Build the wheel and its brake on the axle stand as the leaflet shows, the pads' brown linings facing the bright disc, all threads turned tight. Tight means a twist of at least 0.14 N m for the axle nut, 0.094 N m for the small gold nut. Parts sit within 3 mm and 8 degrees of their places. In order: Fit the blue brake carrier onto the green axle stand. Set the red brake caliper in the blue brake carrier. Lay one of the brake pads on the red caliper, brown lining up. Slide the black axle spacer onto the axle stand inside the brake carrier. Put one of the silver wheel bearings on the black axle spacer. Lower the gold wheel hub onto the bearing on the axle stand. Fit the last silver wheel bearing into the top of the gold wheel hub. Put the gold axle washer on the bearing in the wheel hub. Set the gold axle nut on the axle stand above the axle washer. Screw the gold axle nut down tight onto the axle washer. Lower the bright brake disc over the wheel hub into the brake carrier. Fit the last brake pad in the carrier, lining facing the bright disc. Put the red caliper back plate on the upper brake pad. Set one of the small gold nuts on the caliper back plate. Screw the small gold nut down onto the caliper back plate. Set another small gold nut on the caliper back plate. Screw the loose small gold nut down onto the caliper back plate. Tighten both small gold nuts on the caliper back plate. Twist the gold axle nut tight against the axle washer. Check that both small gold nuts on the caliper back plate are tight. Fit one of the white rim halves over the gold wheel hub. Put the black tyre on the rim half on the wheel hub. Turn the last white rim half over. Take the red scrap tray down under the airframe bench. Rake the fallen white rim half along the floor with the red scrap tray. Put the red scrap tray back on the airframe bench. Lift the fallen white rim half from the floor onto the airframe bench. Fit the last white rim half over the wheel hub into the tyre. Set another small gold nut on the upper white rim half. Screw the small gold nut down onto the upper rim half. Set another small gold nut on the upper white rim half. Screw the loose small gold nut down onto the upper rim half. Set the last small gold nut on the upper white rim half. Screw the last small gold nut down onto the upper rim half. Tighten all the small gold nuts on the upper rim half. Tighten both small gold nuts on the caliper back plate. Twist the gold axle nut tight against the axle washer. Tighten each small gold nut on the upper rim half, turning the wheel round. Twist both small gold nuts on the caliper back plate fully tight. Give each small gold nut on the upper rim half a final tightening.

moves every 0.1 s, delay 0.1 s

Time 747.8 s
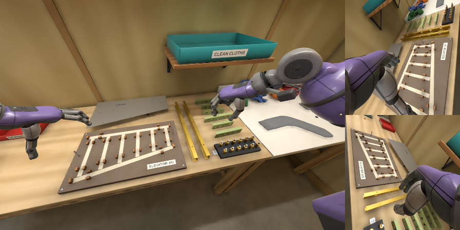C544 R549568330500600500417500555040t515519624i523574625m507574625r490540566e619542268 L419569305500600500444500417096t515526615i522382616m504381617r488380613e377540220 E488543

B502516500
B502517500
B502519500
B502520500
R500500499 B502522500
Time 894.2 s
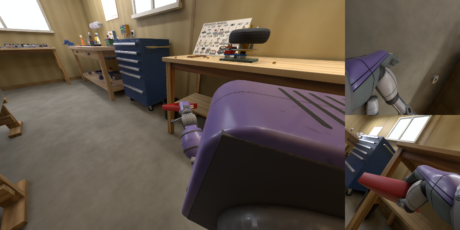C532 R516589422497566575502425566002t515534622i523552623m506549621r490544556e532599301 L468661276589500546516406470096t515526615i522382616m504381617r488380613e472601197 E431531

R480493497502506501500e512495509
R480493496502506500500e517493513
R478494494502505500500e521490516
R477495492502503500500e522487518
R476496490503502500500e520485519
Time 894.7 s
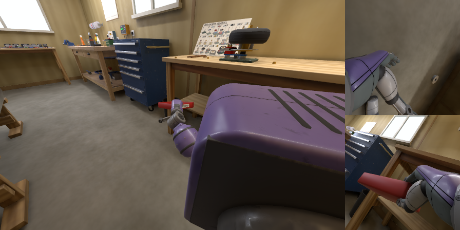C532 R505586420505565576508424564002t515534622i523552623m506549621r490544556e539596306 L468661276589500546516406470096t515526615i522382616m504381617r488380613e472601197 E431531

R477498489e517485518
R479500488502499500500e513486516
R480501488501498500500e511488513
R482502488501497500500e509489511
R484502488501497500500e508490510
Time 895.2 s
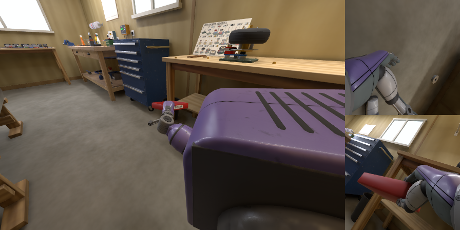C532 R494585415505562578509422562002t515534622i523552623m506549621r490544556e547589315 L468661276589500546516406470096t515526615i522382616m504381617r488380613e472601197 E431531

R487502489501497500500e507492507
R490501492501497500500e506494505
R493501494e503497503
R497500497501499500500
hold
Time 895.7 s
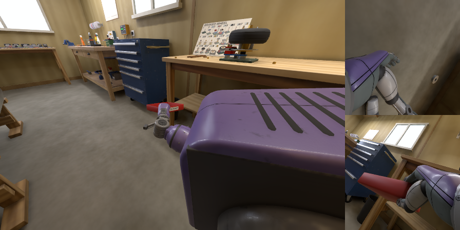C532 R487586410502561579506421561002t515534622i523552623m506549621r490544556e550585318 L468661276589500546516406470096t515526615i522382616m504381617r488380613e472601197 E431531

hold
hold
R499499498 L499498499
R494495489502496501500 L495489491500497500500
R488490478504491502500t502530487 L491478481500493500500
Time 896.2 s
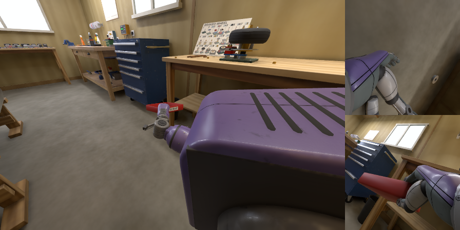C532 R487586409501561579505421561002t515534622i523552623m506549621r490544556e550585318 L467660276589500546516406470096t515526615i522382616m504381617r488380613e472601196 E431531

R484486469505488502500 L487470474500491500500e513508456
R482485467506487502500 L486466472500491500500e503503450
R480484465506486502500 L486464471501490499500e499499448
R480485465506486502500 L487464471501490499500
R481485465506486502500e513497495 L486465471501490499500
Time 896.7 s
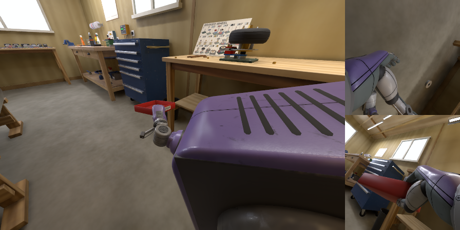C532 R477579393481554582495416554002t515534622i523552623m506549621r490544556e557586314 L460644263580501560521406473096t515526615i522382616m504381617r488380613e476604174 E431531

R481486466506487502500e511497497 L486465471500490499500
R481485466506487502500 L486465471500490499500
R480485466506486502500 L486465472501491500500
R481485467506486502500 L486465472501491500500
R480485466506486502500e505497500 L486464471501490499500
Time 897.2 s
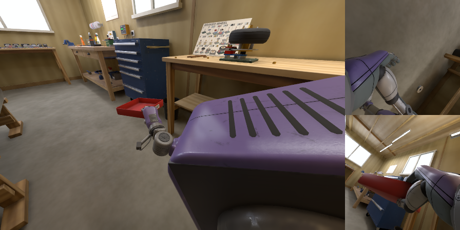C532 R466571375459545579486411543002t515533622i523552623m506549621r490544556e562585312 L453626249568501573526406477096t515526615i522382616m504381617r488380613e480601156 E431531

R481485467505487502500e503496502 L486465472501490499500
R481485467505487502500e502497503 L486465472500490500500
R482486470505487502500e500498502 L486465472500491500500
R485489474505489502500e500499502 L486466473501491499500
R492493485503494502500 L487469475501491499500
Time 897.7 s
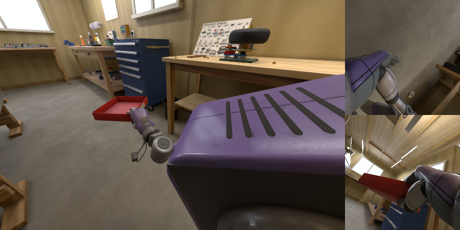C532 R455564358441537571480407532002t514533622i523552623m506549621r490544556e563583313 L445607234554501584529406482096t515526615i522382616m504381617r488380613e484596142 E431531

R497497495 L490473479500493500500
L494483487500496500500
hold
hold
hold
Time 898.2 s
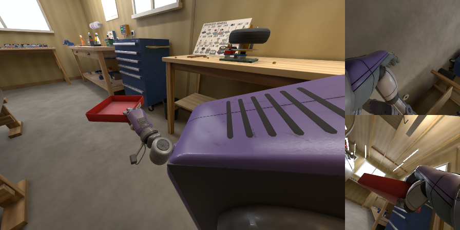C532 R454562355438536570480407530002t514533622i523552623m506549621r490544556e563583313 L441598227547501588530406485096t515526615i522382616m504381617r488380613e485592136 E431531

hold
hold
hold
L499501500
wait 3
R500498499 L500499500
R500497499e499503494 L500497500e500497498
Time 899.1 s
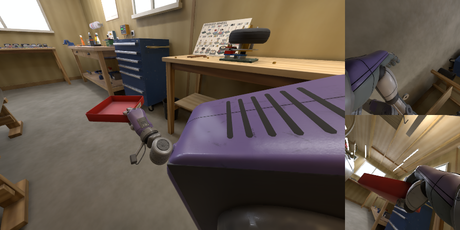C532 R454562355438536570480407530002t514533622i523552623m506549621r490544556e563583313 L441598228547500588530406484096t515526615i522382616m504381617r488380613e484592136 E431531

R500494500e497506488 L500494500e499493496
R500490500e496506486 L501491500e498489495
R501486500e496502487 L501487500e497486494
R501482500e496498489 L500483500e497484495
R500479500e495494489 L500479500e497481496
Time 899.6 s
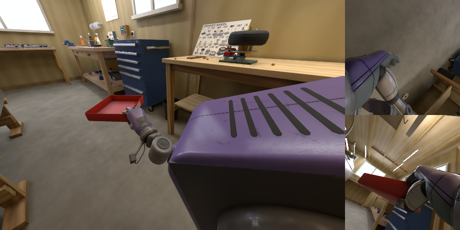C532 R453561356438536570480407530002t514533622i523552623m506549621r490544556e561587309 L440597228547501588530406485096t515526615i522382616m504381617r488380613e483590134 E431531

R500475499e495491490 L500476500e497477496
R501473499501500501500e495488491 L500474500e497475495
R501469500e494486493 L500471500e496474495
R500472500e494485493 L500472500501500501500e498475497
R500475500e495484492 L500476500e500476498
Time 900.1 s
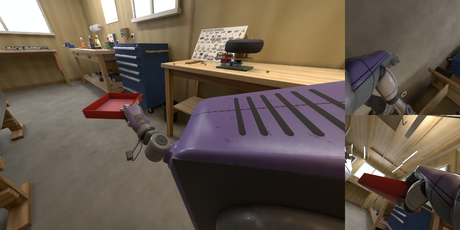C532 R451559357438535570480407530002t514533622i523552623m506549621r490544556e556592306 L438595229547500588530406484096t515526615i522382616m504381617r488380613e478589133 E431531

R500477499e497484492 L500478500e500476499
R501478500e497483491 L500479500e500476499
R500478500e497483491 L499478500e500476500
R500478500e496483491 L500478499e500476500
R500477500t504530486e497482492 L500478500e501476500
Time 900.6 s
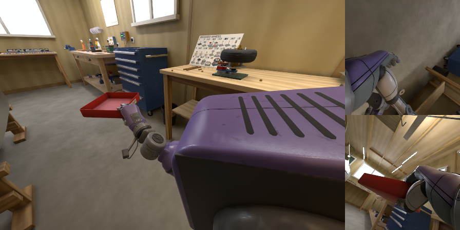C532 R447559358438535570480407530002t514533622i523552623m506549621r490544556e550595304 L434595230547500588531406484096t515526615i522382616m504381617r488380613e474589134 E431531

R501478500e497481492 L500479500e501476500
R500478499e497481491 L500479500e501476500
R500479499e497481491 L500479500e501476500
R500478500e497481492 L500479500e501476500
R500477500e496481492 L500478500e501476500
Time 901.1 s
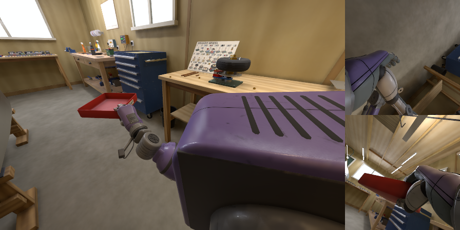C532 R443561359438535570480407530002t515533622i523552623m506549621r490544556e544598302 L430597232547500588531406484096t515526615i522382616m504381617r488380613e470589136 E431531

R500478500e497481492 L500479499e501477500
R500477500e497481493 L500478500e500476500
R500477500e497480493 L500478500e500476500
R500479500e497481492 L500480500e500477501
R500480500e497481492 L499480500e501478501
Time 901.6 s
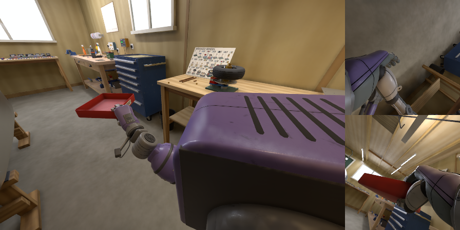C532 R439561361438535570480406529002t515533622i523552623m506549621r490544556e539601300 L426598233547500588531406484096t515526615i522382616m504381617r488380613e467589137 E431531

R500477500e497480494 L500478500e500477500
R500478500e497481494 L500478500e500477500
R500479500e497482494 L500480500e500478500
R500479500e497482494 L500479500e500479500
R500478499e497481495 L500478500e500478500
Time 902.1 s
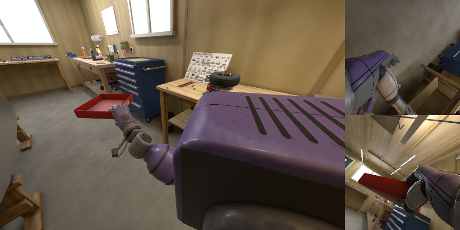C532 R436563362438535570480407530002t515533622i523552623m506549621r490544556e534602298 L423599235547500588531406484096t515526615i522382616m504381617r488380613e464590139 E431531

R500478499e497481495 L500479500e500478500
R500479500e497481494 L500480500e500479500
R500479500e496481494 L500479500e500479500
R500479500e496481495 L500479500e500479500
R500477500e496481496 L500478500e499478500
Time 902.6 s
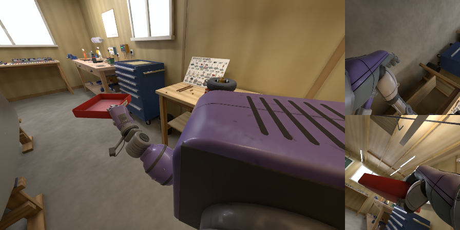C532 R433563363438535570480407529002t515533622i523552623m506549621r490544556e530603297 L420599236547500588531406484096t515526615i522382616m504381617r488380613e461590140 E431531

R500477500e496481496 L500478500e499478500
R500478500e496482496 L500479500e499479499
R500480500e497482495 L500480499e499480500
R500478500e496482495 L500479499e499479500
R500477499e496481495 L500478500e499478500
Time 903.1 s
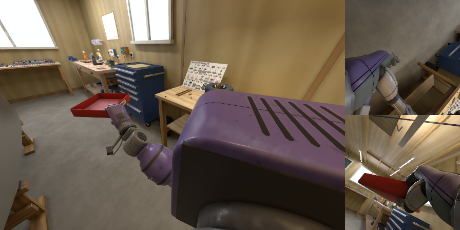C532 R431562364438535570480407530002t515533622i523552623m506549621r490544556e526604297 L418599237547500588531406484096t515526615i522382616m504381617r488380613e459589140 E431531

R500479500e496481494 L500480500e499478500
R500480500e496481493 L500480500e500478500
R501481500e496481492 L500481500e500478500
R501482499e496481490 L500483500e501478500
R500486499e496483489 L500486499e502480500
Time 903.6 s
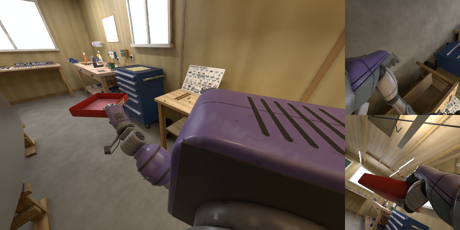C532 R429563365438535570480407529002t515533622i523552623m506549621r490544556e522605295 L415599238547500588531406484096t515526615i522382616m504381617r488380613e457589141 E431531

R500490500e495487491 L501490500499500499500e501485500
R500494500e495493493 L501494500e500491500
Re496498495 Le500496499
Re497500497
Re498500499
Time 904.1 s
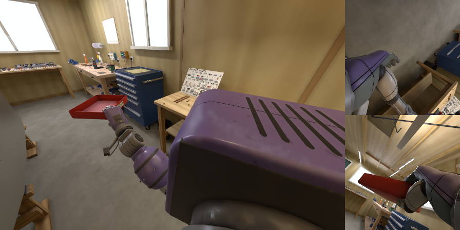C532 R427566366438535570480407530002t515533622i523552623m506549621r490544556e519606291 L414601238547500588530406484096t515526615i522382616m504381617r488380613e455589142 E431531

Re499500500
Re499500500
Re499500499
Re498500499
R500499500 L500500500
R500492500
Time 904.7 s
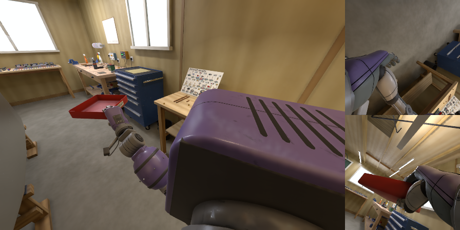C532 R427565366438535570480407529002t515533622i523552623m506549621r490544556e519606291 L414601238547500588530406484096t515526615i522382616m504381617r488380613e455589142 E431531

R500480500
R500469500
R500465500
R500465499
R501469499i499494498m498485491
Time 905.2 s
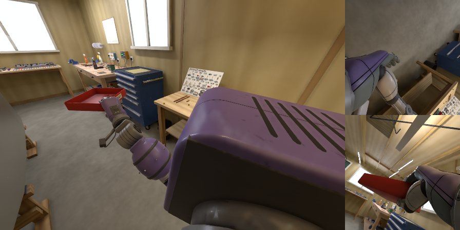C532 R427553366438535570480407530002t515533622i523552623m506549621r490544556e518604299 L414601238547500588530406484096t515526615i522382616m504381617r488380613e455589142 E431531

R501480500
R500491500
Re503497506
hold
hold
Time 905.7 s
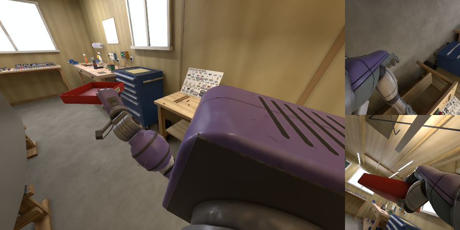C532 R427546366438535570480407529002t515533622i523552623m506549621r490544556e517600306 L414601238547500588530406484096t515526615i522382616m504381617r488380613e455589142 E431531

hold
E510501
E533502
E565503
E598504
